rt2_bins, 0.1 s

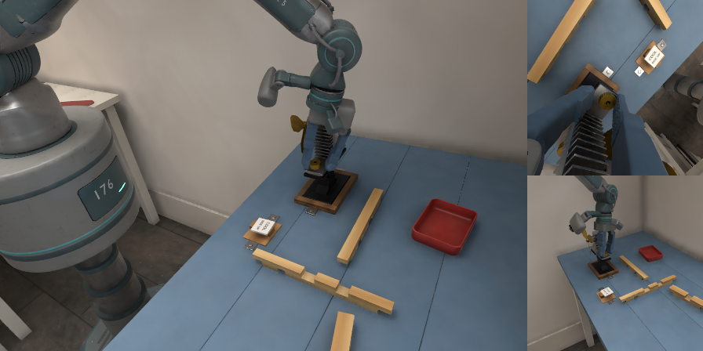R 622 111 922, -24 -2 -97, -97 -10 24, 34. Base. Camera 733 -509 1340, -28 77 -58, 96 25 -12

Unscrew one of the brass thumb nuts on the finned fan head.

0 128 128 128 128 128 128 159 128 128 128
